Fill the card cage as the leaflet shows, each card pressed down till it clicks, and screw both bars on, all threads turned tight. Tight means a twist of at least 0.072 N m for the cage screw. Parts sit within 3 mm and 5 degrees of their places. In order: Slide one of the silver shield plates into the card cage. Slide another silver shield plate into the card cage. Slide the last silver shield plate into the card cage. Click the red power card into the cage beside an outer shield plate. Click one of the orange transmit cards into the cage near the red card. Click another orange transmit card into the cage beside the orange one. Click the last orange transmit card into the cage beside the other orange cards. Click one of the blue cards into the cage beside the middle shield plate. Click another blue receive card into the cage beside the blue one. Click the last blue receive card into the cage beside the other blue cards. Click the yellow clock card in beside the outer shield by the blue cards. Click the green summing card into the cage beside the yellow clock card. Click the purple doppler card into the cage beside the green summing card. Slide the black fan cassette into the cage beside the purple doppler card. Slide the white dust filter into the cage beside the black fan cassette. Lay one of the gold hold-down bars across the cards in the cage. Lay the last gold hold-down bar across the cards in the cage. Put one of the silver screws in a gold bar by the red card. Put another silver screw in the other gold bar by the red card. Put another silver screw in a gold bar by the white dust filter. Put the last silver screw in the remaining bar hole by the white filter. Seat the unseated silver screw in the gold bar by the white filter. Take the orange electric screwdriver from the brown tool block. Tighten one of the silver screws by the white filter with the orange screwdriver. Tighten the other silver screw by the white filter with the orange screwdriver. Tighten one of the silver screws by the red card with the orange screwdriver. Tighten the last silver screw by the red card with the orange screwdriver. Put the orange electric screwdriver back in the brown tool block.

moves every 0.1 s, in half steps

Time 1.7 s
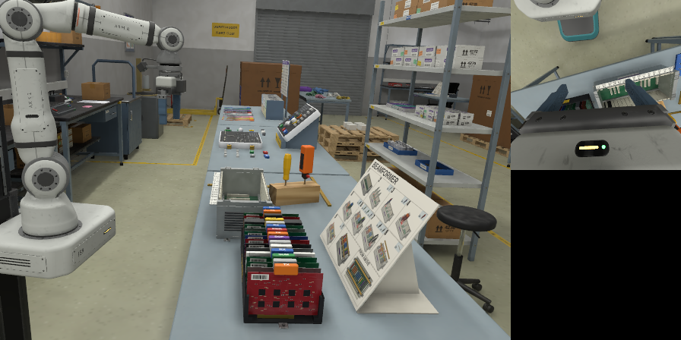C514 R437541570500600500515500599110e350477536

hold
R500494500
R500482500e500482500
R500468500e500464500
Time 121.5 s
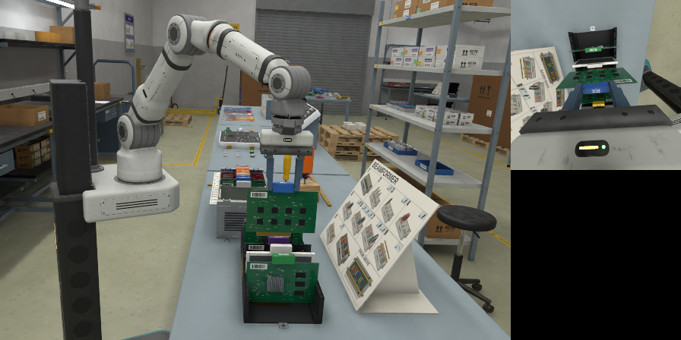C514 R515562482500600500400500496049e454480545

R483480608
R479492611
R479498611
R479500611
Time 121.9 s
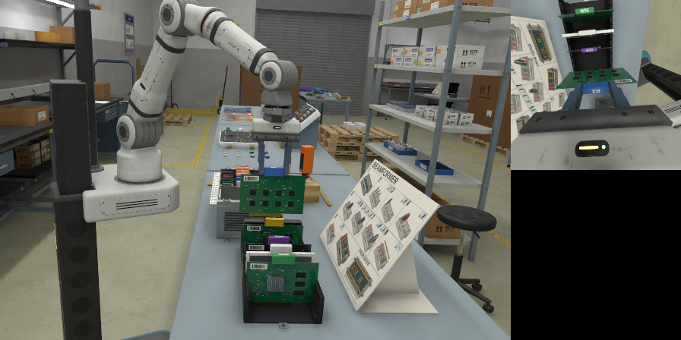C514 R511561506500600500400500496049e446468561

R481500610
R481500610
R481498610
R479498611
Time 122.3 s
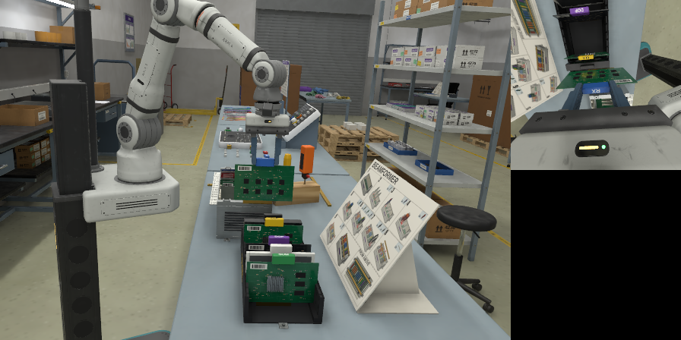C514 R507561530500600499400500496049e438460575

R479500611
R481500610
R481498610
R481498610
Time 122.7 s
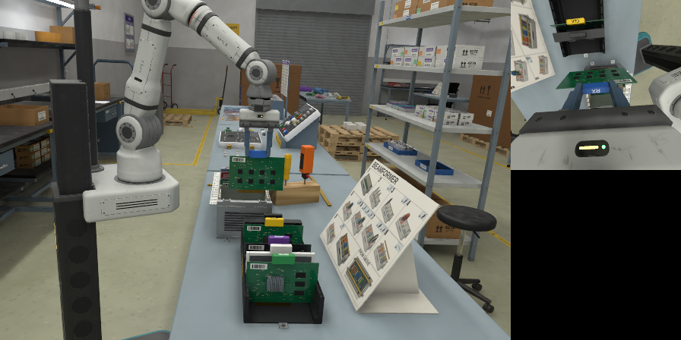C514 R503561552500600499400500496049e428456586

R481498610
R481500610
R481500610
R484498612
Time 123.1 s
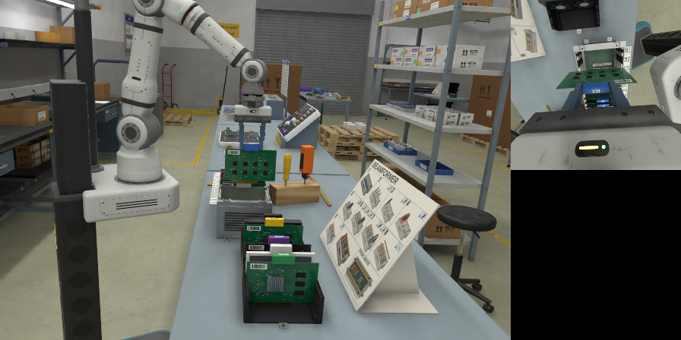C514 R498561579500600499400500496049e420454593

R484498612
R483504608
R484522597
R488538582
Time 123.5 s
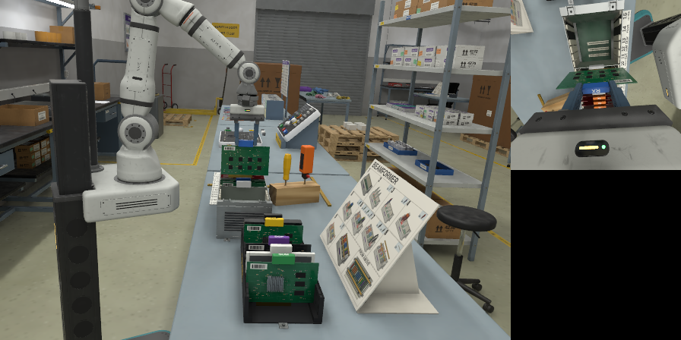C514 R494564602500600499400500495049e416454596

R494540549
R499534519
R501520504
hold
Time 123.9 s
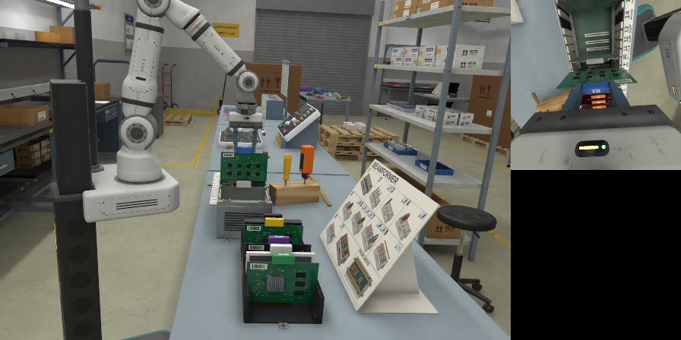C514 R494570606500600500400500496049e420454597

R500500500
hold
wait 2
R501510498
R501522496
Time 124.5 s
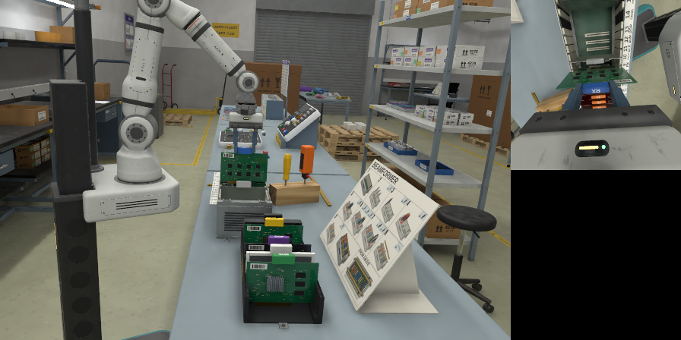C514 R494571606500600500400500495049e421454597

R501524498
R499522498
R498520499
R500520500
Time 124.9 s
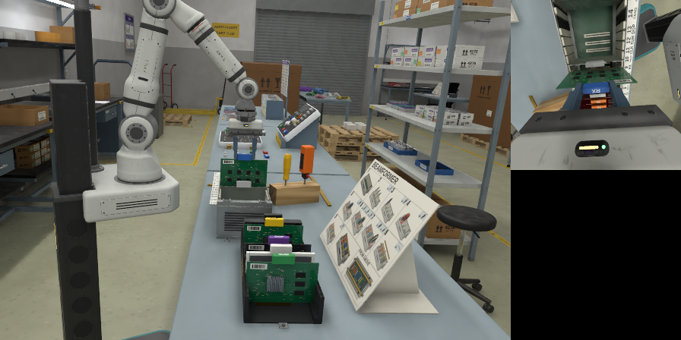C514 R494576605500600500400500495049e425455597

R500528500
R500540500
R500552500
R500558500
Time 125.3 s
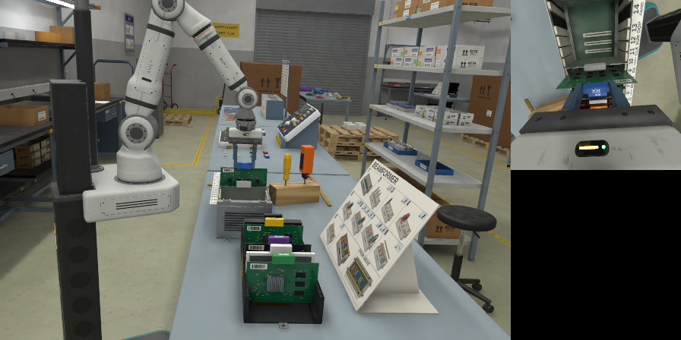C514 R494585605500600500400500495049e432457598

R500556500
R500548500
R499536498
R500528500
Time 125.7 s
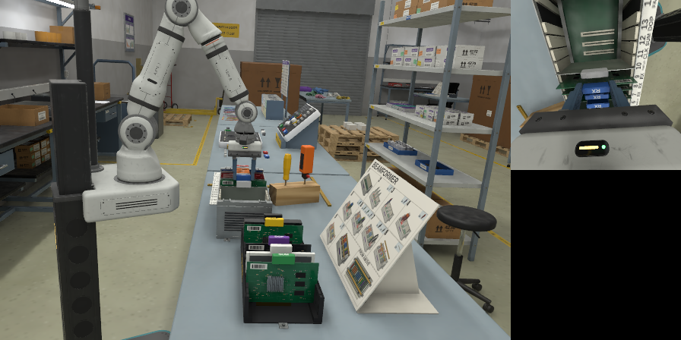C514 R494595605501600500400501495049e441459599

R500520500
R500518500
R499520498
R499520498
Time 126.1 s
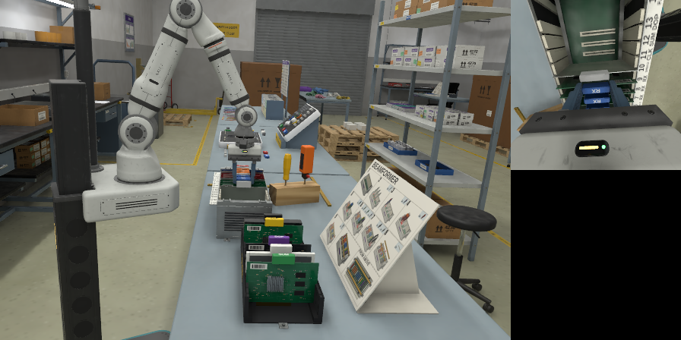C514 R494598605501600500400501495049e444461600

R500516500
hold
hold
R500508500
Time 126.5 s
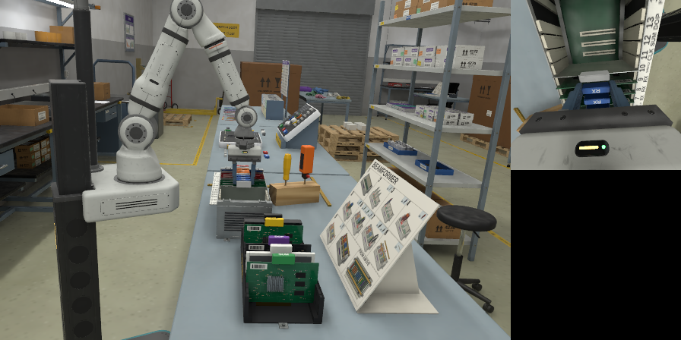C514 R494599605501600500400501495049e445461600

R499502498500500500515
R499500498
hold
hold
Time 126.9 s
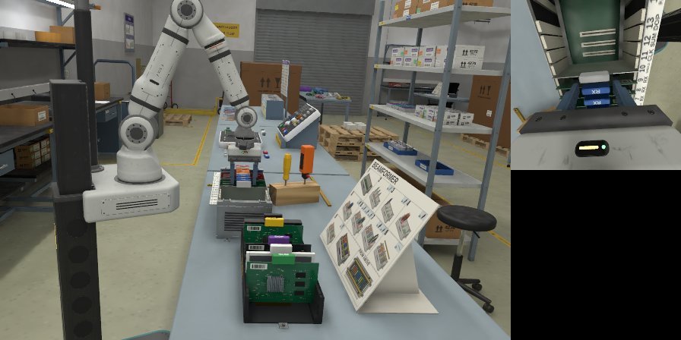C514 R494599605500600500400501495064e444461600

R501496502
R501484502
R501468498
R504446484
